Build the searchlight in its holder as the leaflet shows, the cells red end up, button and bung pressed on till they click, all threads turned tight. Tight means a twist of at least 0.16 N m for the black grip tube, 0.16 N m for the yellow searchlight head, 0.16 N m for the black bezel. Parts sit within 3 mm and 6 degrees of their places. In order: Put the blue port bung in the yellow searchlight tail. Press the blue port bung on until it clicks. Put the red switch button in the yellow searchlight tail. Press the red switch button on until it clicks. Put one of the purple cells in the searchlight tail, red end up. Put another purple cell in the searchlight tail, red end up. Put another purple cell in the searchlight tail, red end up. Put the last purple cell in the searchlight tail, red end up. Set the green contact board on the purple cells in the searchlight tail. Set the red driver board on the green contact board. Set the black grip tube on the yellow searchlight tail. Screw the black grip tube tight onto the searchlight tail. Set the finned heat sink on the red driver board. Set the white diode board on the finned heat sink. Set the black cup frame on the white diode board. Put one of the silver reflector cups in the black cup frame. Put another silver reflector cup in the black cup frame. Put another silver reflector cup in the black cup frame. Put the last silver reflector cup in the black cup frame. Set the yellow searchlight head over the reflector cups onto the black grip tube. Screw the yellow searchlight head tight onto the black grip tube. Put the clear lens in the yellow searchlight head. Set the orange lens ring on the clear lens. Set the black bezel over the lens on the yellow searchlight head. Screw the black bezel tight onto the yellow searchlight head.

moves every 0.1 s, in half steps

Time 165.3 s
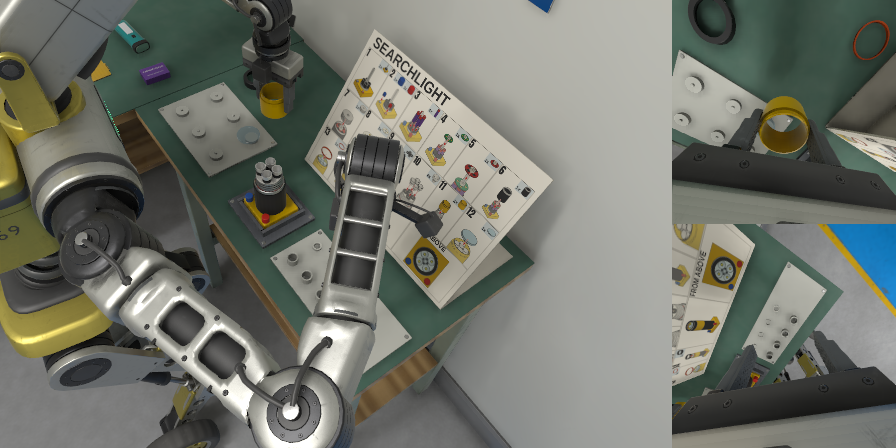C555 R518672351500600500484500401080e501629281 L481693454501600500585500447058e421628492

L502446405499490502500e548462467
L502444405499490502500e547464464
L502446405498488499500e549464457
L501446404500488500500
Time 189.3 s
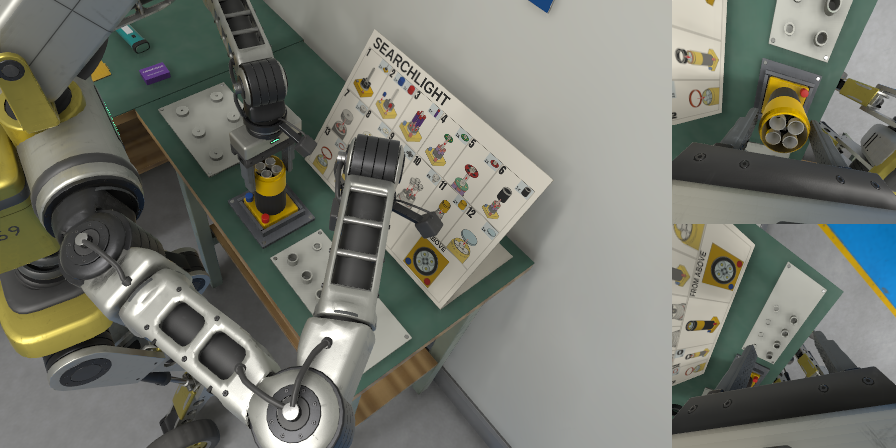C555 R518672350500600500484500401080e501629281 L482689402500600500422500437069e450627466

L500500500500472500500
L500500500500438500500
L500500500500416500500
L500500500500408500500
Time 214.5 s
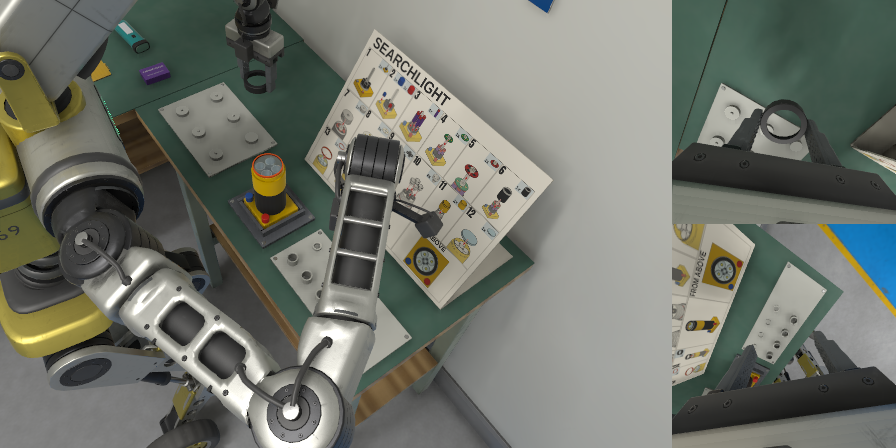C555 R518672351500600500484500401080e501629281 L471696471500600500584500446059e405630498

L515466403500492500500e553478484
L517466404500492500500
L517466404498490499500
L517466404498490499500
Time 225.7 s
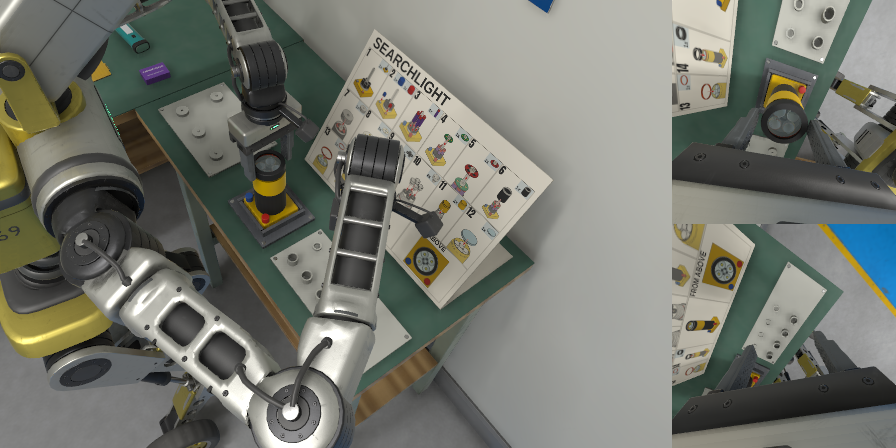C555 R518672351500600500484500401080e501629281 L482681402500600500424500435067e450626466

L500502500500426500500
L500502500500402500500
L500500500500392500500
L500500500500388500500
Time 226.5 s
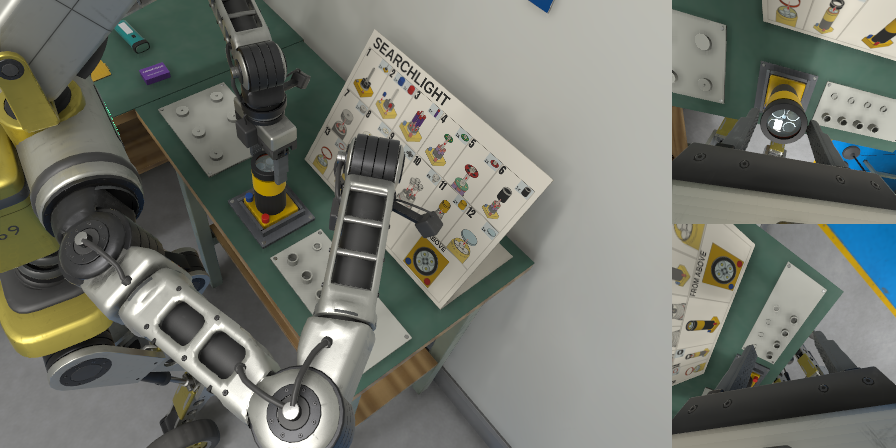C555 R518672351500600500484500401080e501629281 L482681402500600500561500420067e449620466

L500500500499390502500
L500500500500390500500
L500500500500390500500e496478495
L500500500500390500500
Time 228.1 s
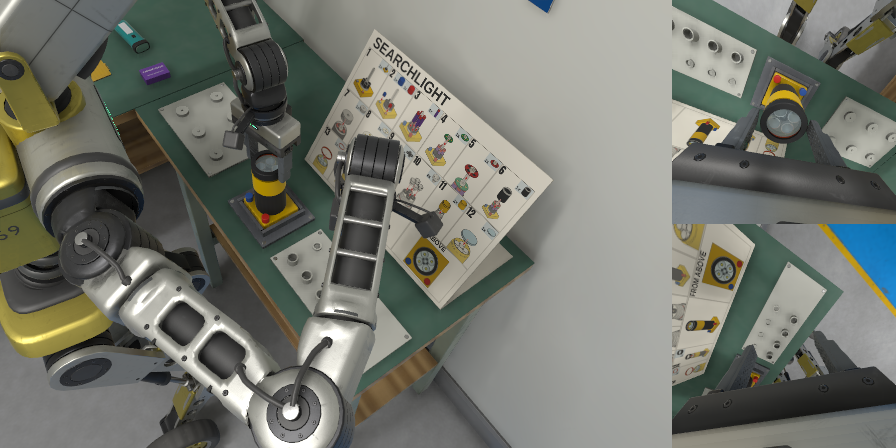C555 R518672351500600500484500401080e501629281 L482681402500600500418500558067e444599457

L500500500500390500500
L499500502500394500500
L500500500500412500500
L500500500500436500500
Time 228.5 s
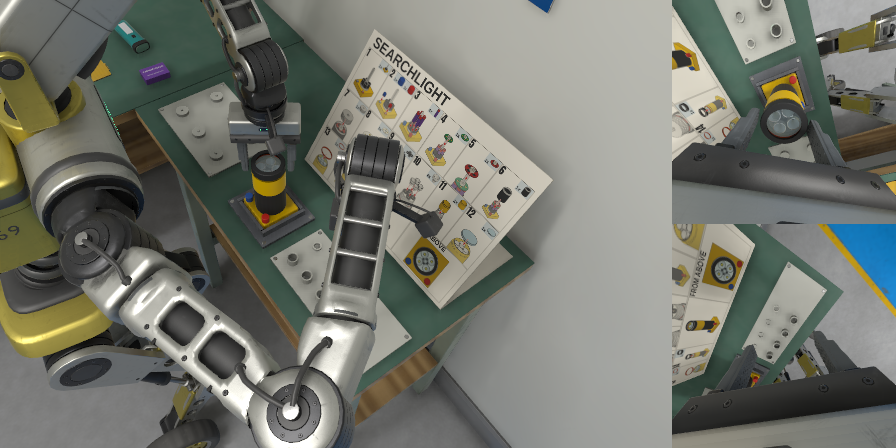C555 R518672351500600500484500401080e501629281 L482681402500600500401500490067e442593452

L500500500500466500500
hold
hold
L500500500500524500488
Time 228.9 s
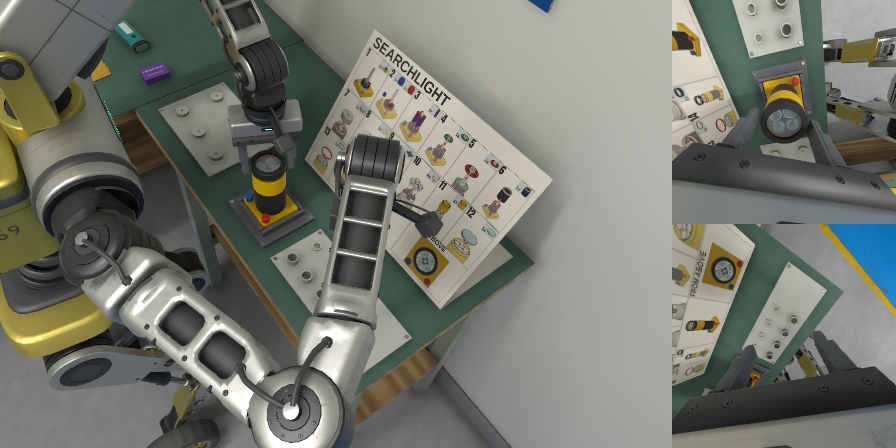C555 R518672351500600500484500401080e501629281 L482681402500600500402500483066e442592451

L500500500500550500500
L500500500500578500500
L500500500500600500500
L500500500500608500495
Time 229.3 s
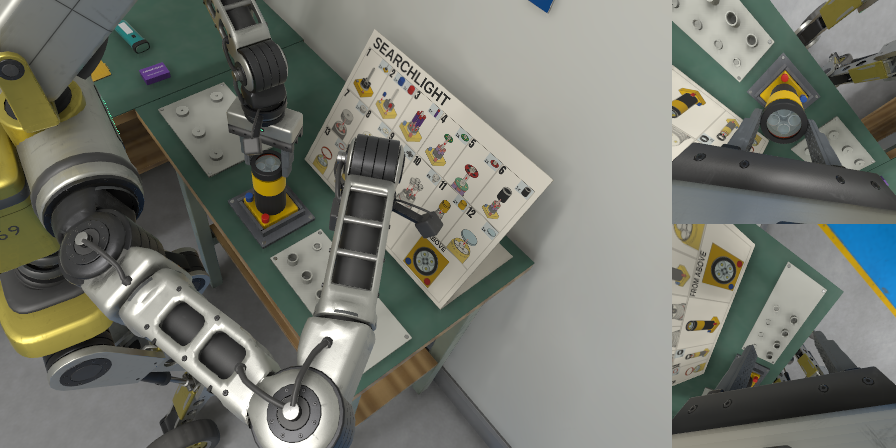C555 R518672351500600500484500401080e501629281 L482681402500600500410500544059e443597455

L500500500500610500500
L500500500500610500500
L500500500500610500500
L500500500500610500500e506524515
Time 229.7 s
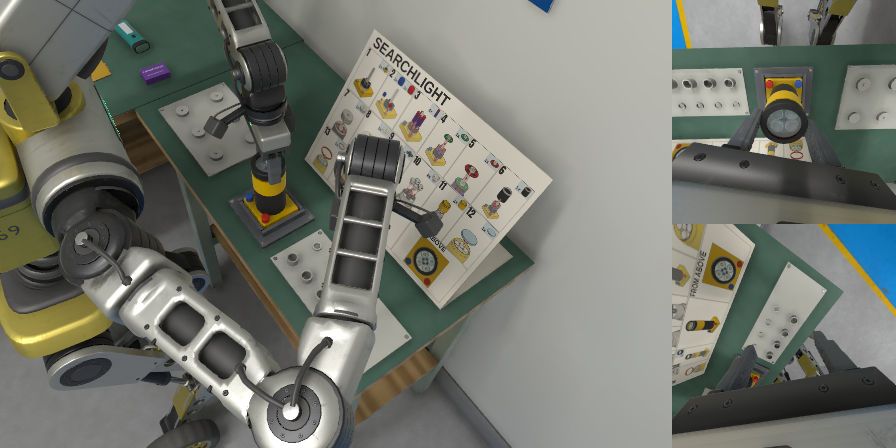C555 R518672351500600500484500401080e501629281 L482681402500600500463500593059e446604460

L500500500500612500500
L500500500500612500500
L500500500500610500500
L499500502500610500500
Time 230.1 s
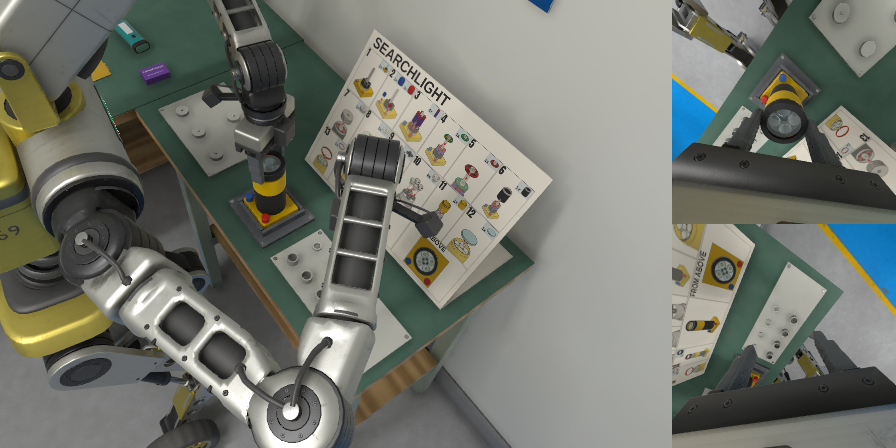C555 R518672351500600500484500401080e501629281 L482681402500600500553500585059e447610463

L499500502500610500500
L500500500500610500500e503518506
L500500500502610501500
L500500500502612501500
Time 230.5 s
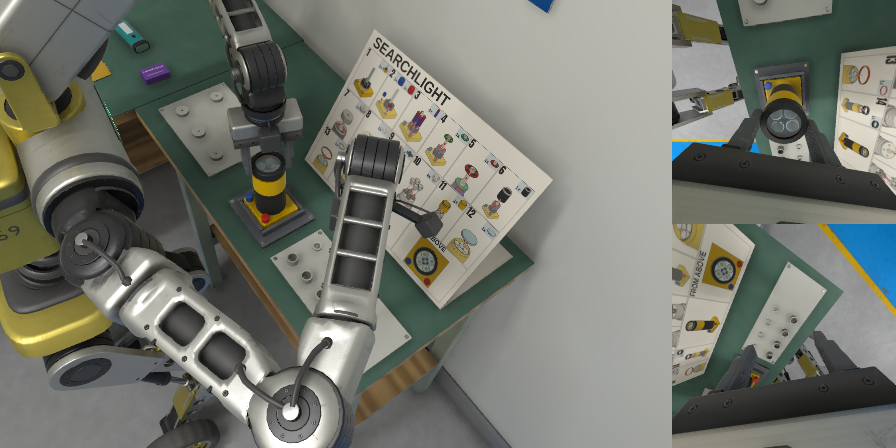C555 R518672350500600500484500401080e501629281 L482681402500600500598500518059e448614464

L499498502500612500500
L499498502500610500500
L500500500500610500500
L500500500500610500500e503514502
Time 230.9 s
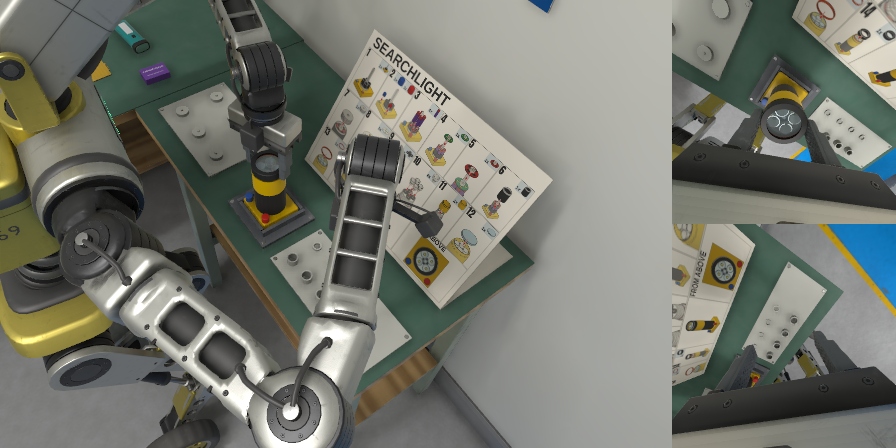C555 R518672351500600500484500401080e501629281 L482682402500600500579500439059e449620466

L502498501500610500500
L500498500500610500500
L500500500500610500500
L500500500500612500500
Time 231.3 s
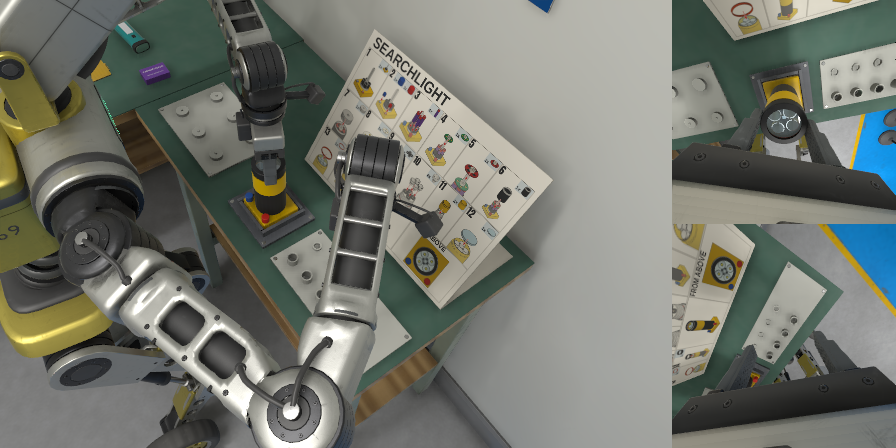C555 R518672351500600500484500401080e501629281 L482682402500600500508500400059e449623466

L500498500500612500500e502510501
L500498500500610500500
L500498500500606500500
L500498500500588500500
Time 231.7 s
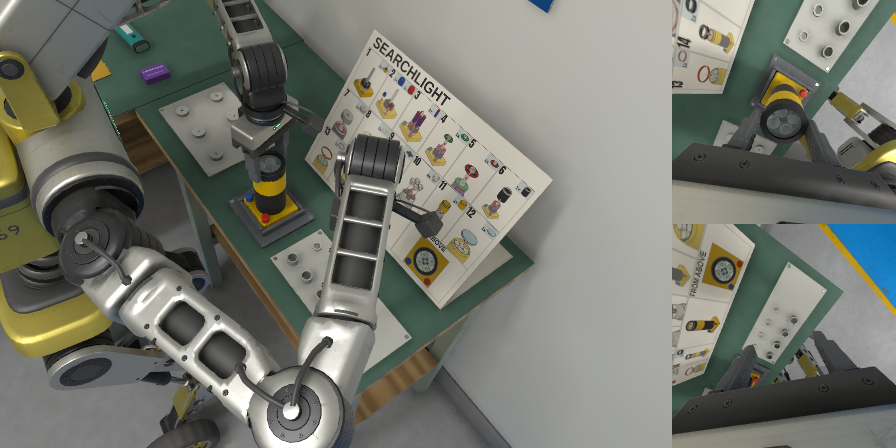C555 R518672351500600500484500401080e501629281 L482682402500600500434500425059e450626467

L500498500500560500510
L500498500500510500508
L500500500500464500500
L500502500500424500500e499486497
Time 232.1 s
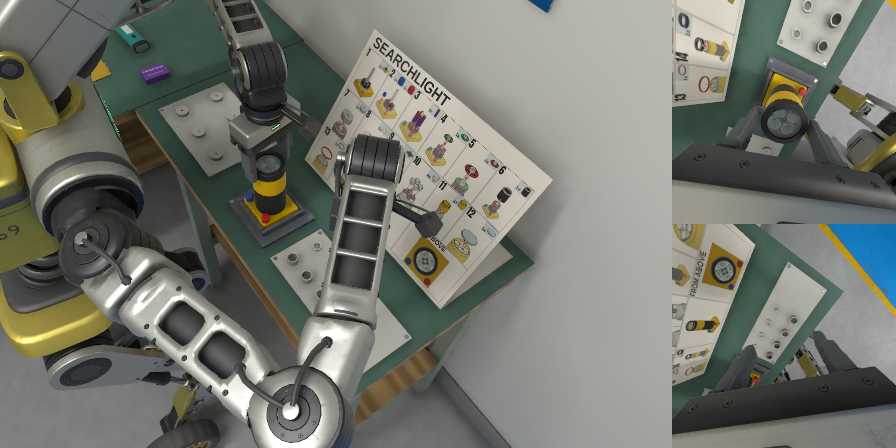C555 R518672351500600500484500401080e501629281 L482682402500600500436500423067e450627467

L500500500500400500500
L500500500502392501500
L500500500502390501500
L500500500500390500500
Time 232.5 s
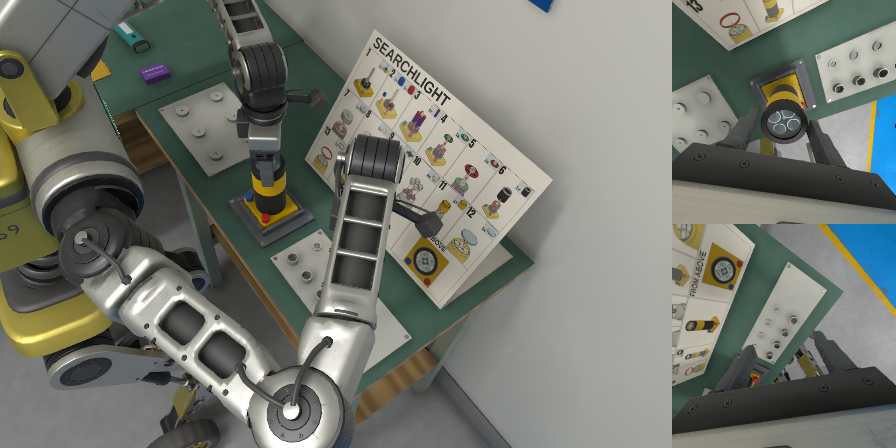C555 R518672351500600500484500401080e501629281 L482681402500600500502500400067e450623466

L498500499498390499500e496484500
L500500500500390500500
L500500500500388500500
L500500500500388500500e495478497
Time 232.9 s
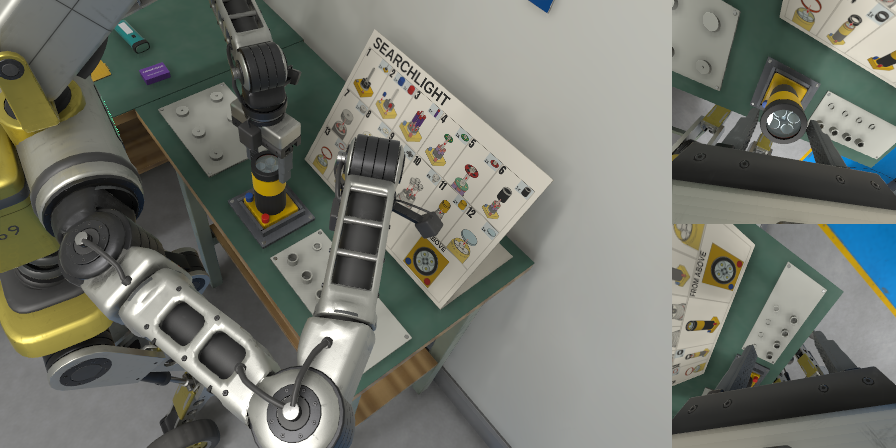C555 R518672350500600500484500401080e501629281 L482682402500600500582500443067e449620466

L500500500500390500500
L500500500500390500500
L500500500500390500500
L500500500500390500500
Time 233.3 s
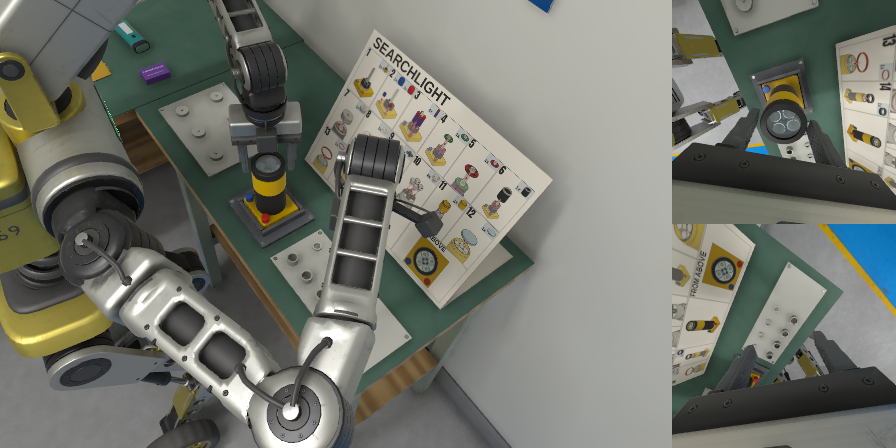C555 R518672351500600500484500401080e501629281 L482682402500600500597500523067e448616465

L500500500500390500500
L500500500500390500500e495474493
L500500500500390500500
L500500500500390500500
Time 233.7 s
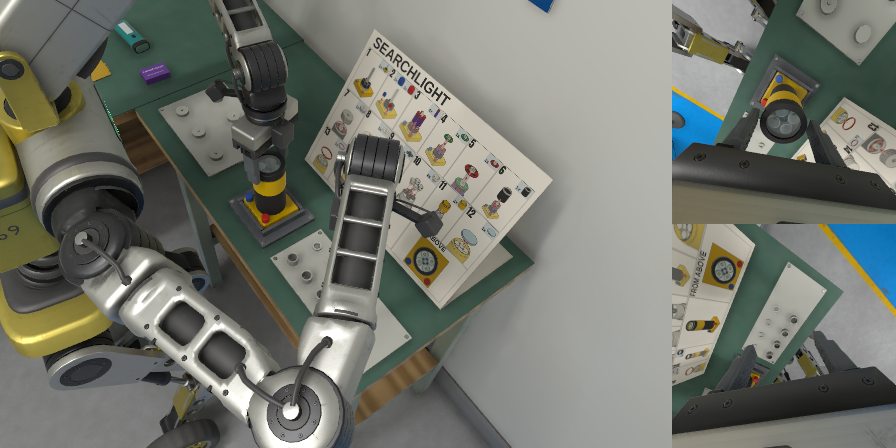C555 R518672351500600500484500401080e501629282 L482682402500600500549500587067e447611463

L500500500500390500500
L500498500500390500500e493472487
L500498500500390500500
L500500500500388500500
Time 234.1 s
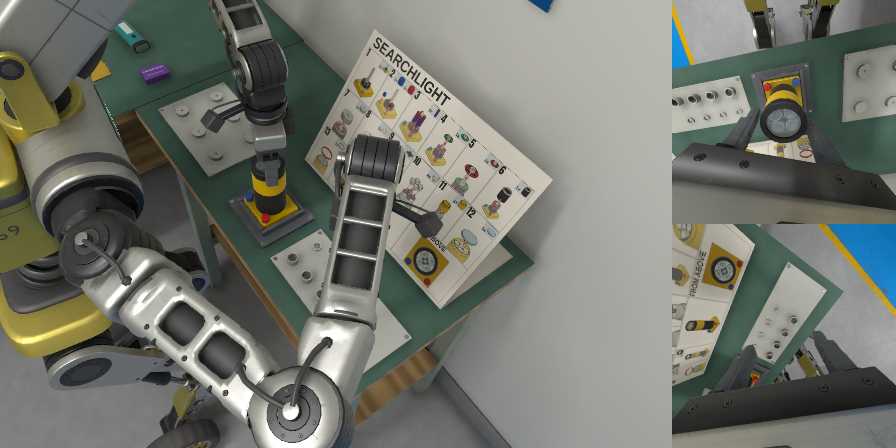C555 R518672350500600500484500401080e501629281 L482681402500600500468500595067e446605461

L500500500500388500500
L500500500500390500500
L500500500500390500500e490466476
L500500500500390500500
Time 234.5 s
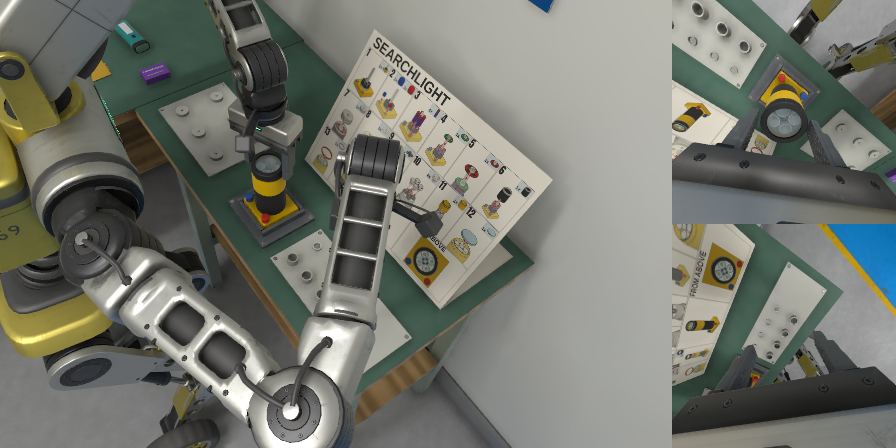C555 R518672351500600500484500401080e501629281 L482681402500600500408500539067e444599457

L498500499500394500500
L500500500500414500500
L500500500500438500500
L500500500500466500500
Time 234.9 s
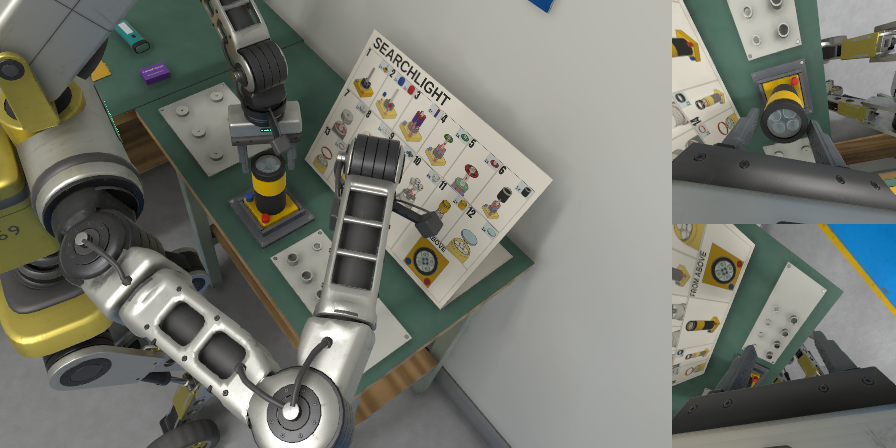C555 R518672351500600500484500401080e501629281 L482682402500600500402500483067e442593452

hold
hold
L500500500500524500488
L500500500500550500500
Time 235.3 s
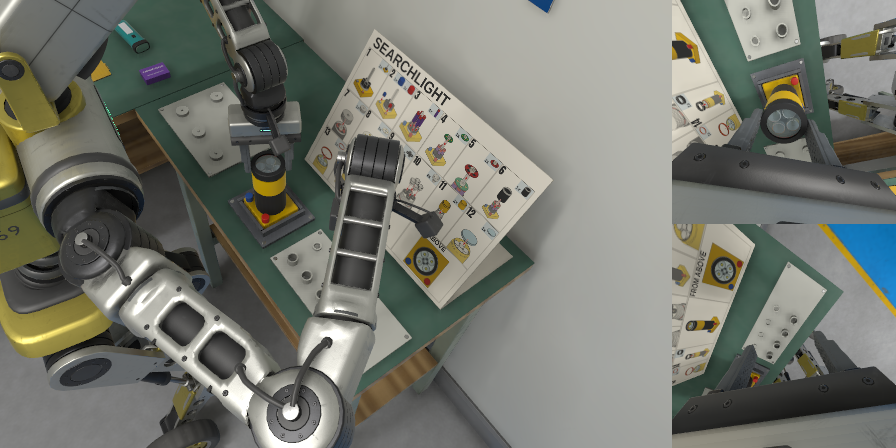C555 R518672351500600500484500401080e501629281 L482682402500600500400500493059e442593452

L500500500500578500500
L500500500500600500500
L500500500500608500496
L500500500500610500500
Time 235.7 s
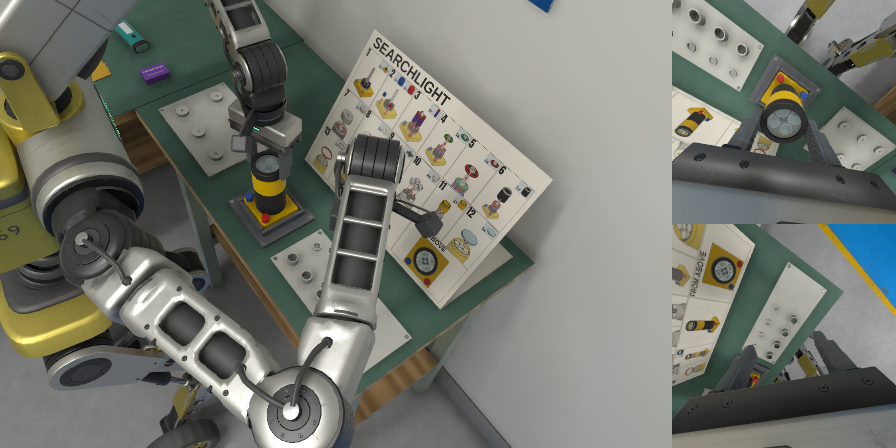C555 R518672351500600500484500401080e501629281 L482682402500600500415500553059e444599457

L500500500500610500500
L500500500500610500500
L500500500500610500500
L500500500500610500500
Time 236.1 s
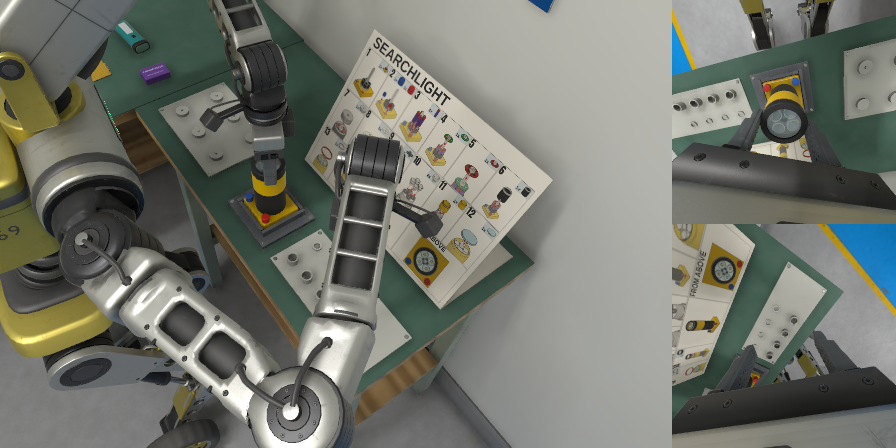C555 R518672351500600500484500401080e501629281 L482682402500600500493500600059e446607461

L500500500500610500500e504520509
L499500502500612500500
L499500502500612500500
L500500500500610500500
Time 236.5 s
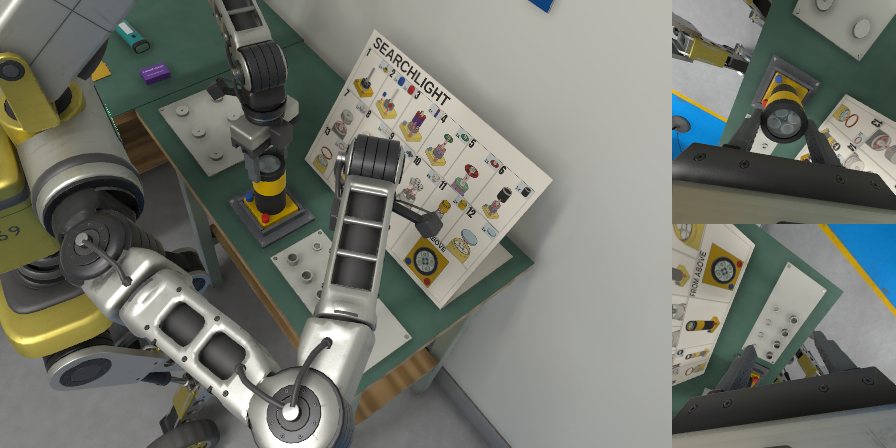C555 R518672350500600500484500401080e501629281 L482682402500600500570500572059e447612464

L500500500500610500500
L500500500500610500500
L500500500500610500500e503512504
L500500500500610500500
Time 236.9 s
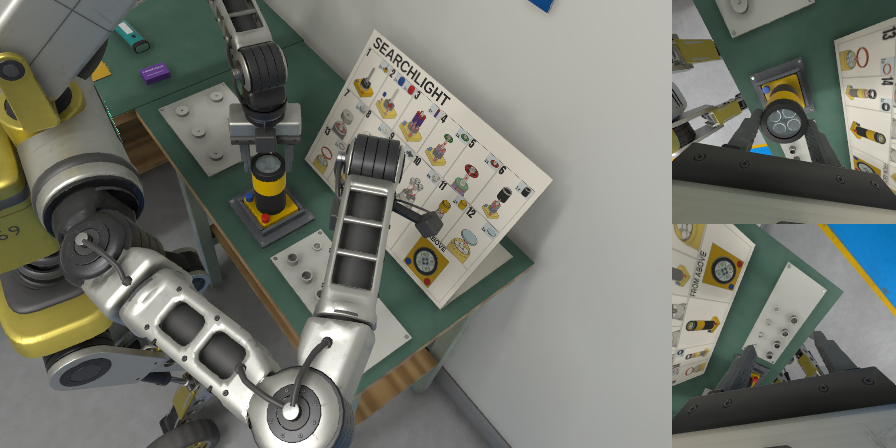C555 R518672351500600500484500401080e501629281 L482682402500600500600500497059e448616465

L500500500500612500500
L502500501500612500500
L502500501500610500500
L500500500500610500500
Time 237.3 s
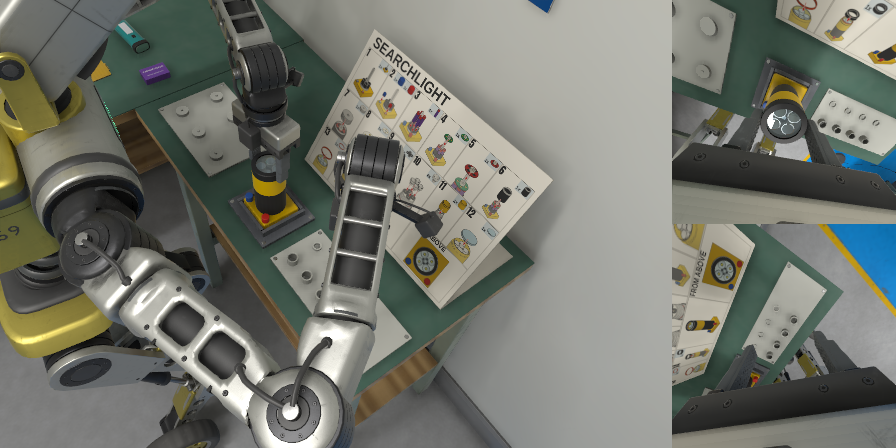C555 R518672351500600500484500401080e501629281 L482682402500600500565500424059e449621466

L500500500498610499500
L500500500498610499500e501510503
L500500500500612500500
L500500500500612500500
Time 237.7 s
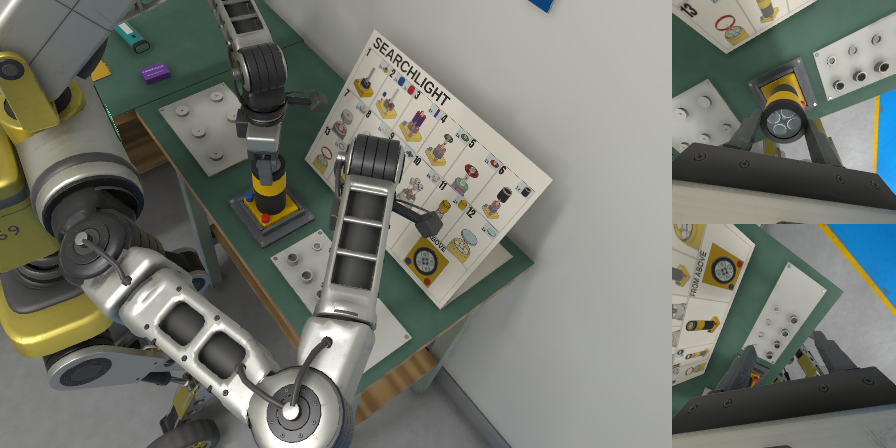C555 R518672351500600500484500401080e501629281 L482682402500600500487500401059e450624466

L500500500500610500500
L500500500500606500500
L500500500500590500500
L500500500500564500510
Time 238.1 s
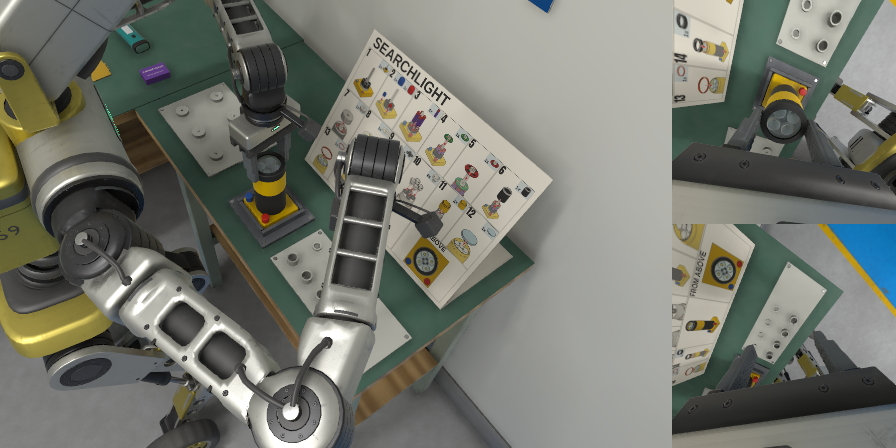C555 R518672350500600500484500401080e501629281 L482682402500600500427500432061e450627466

L500500500500518500508
L500500500500474500500
L500500500500438500500e498486499
L500500500500418500500
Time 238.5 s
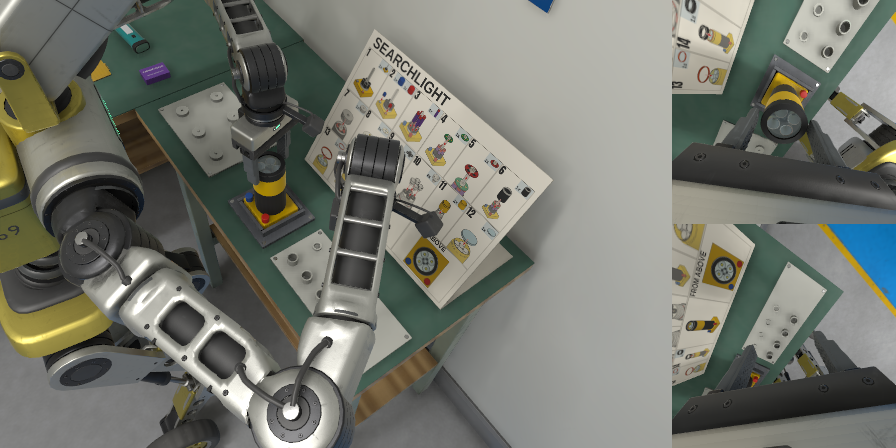C555 R518672351500600500484500401080e501629281 L482682402500600500447500415067e450626466

L500500500500410500500
L500500500500408500500
L500500500500406500500
L500500500500410500500
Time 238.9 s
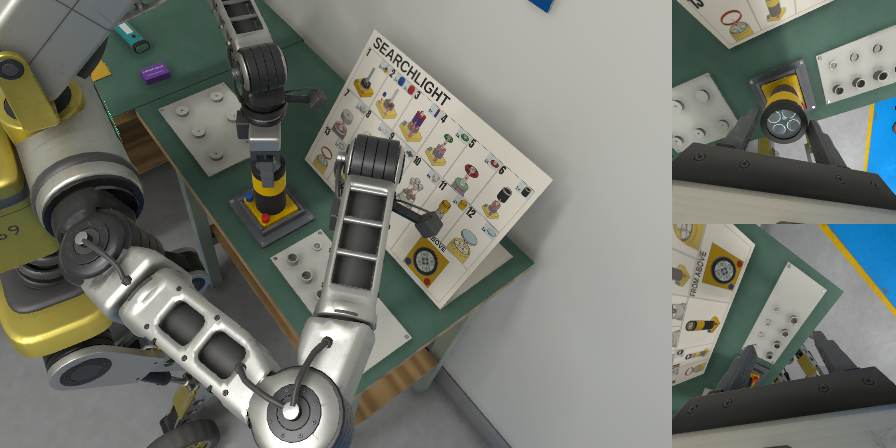C555 R518672351500600500484500401080e501629281 L482682402500600500514500401067e450624466

L500500500500428500500
L500500500500450500488
L500500500500486500500
L500500500500518500500e497494501
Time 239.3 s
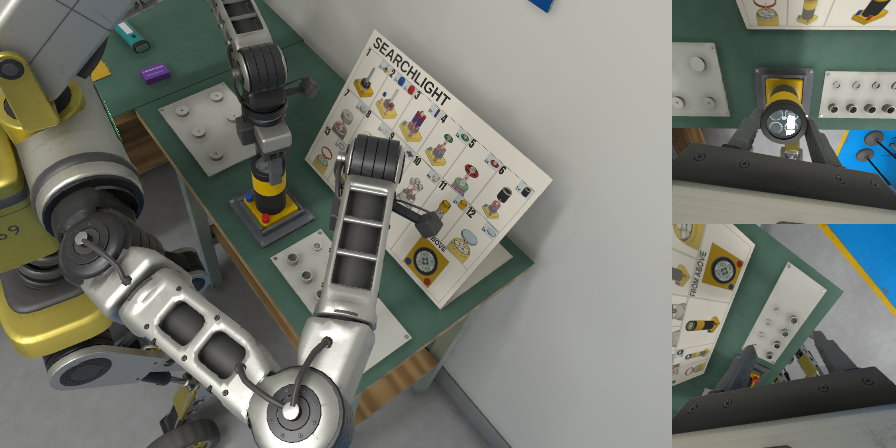C555 R518672351500600500484500401080e501629281 L482682402500600500538500408059e450623466

L500500500500528500500
L500500500500526500495
L500500500500522500500
L498500499500520500500
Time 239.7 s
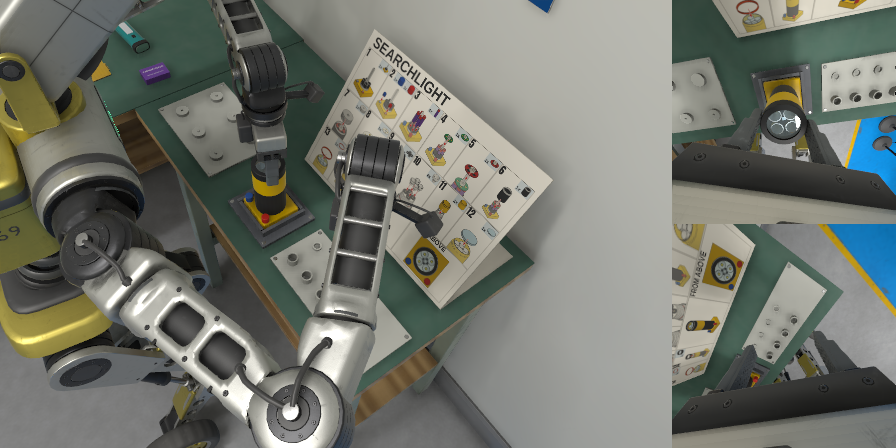C555 R518672351500600500484500401080e501629281 L482682402500600500523500403059e449623466

hold
hold
hold
L500500500500502500510
